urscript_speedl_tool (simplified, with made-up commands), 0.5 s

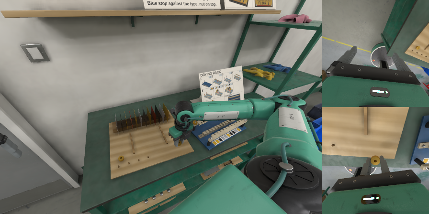R 94 538 385, -1 100 0, 83 1 55, 27. L -508 361 185, 0 100 0, 85 0 53, 110. Base. Head -32 38. Camera 624, 0 62 78, 100 0 0

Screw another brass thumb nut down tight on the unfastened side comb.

right: speedl(in_tool([-0.060, 0.135, -0.044, 0.00, 0.00, -0.72]), a=5)
right: rq_move(217)
left: speedl(in_tool([0.000, 0.001, 0.000, 0.00, 0.00, 0.00]), a=5)
left: rq_move(0)
set_base([0.000, 0.000, 0.000])
set_head([0.00, 0.00])
